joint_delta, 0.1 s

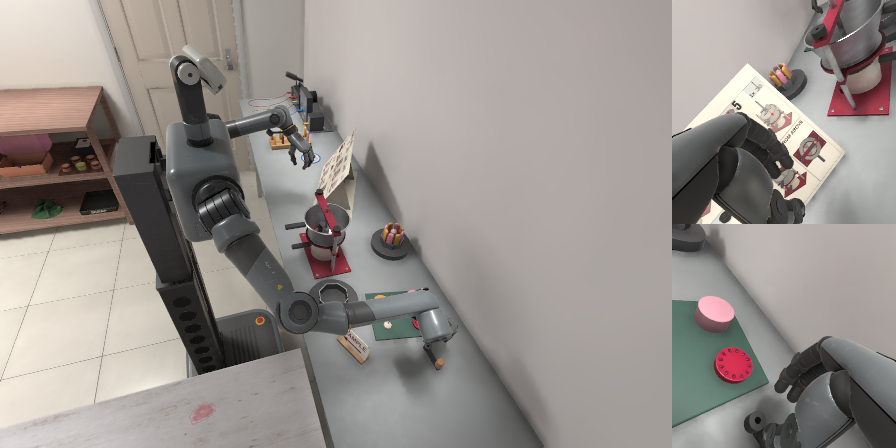R joints 24 57 -18 67 78 -52 -30, 620 -501 80, 0 0 -100, 94 35 0, 33, tips 17 22 123, 26 71 124, 6 72 125, -15 71 121. L joints -18 54 19 132 77 -76 -24, 420 341 204, 0 0 -100, -71 70 0, 32, tips 17 -22 123, 26 -71 124, 6 -71 124, -15 -72 121. Torso joints 777. Base. Camera 86 -861 1023, 30 67 -68, 94 -34 8

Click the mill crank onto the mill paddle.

R496509508517498491512501t500500500i500500500m500500500r500500500 L503505514506512490508499t500500500i500501500m500500500r500500500 T477 B500500500
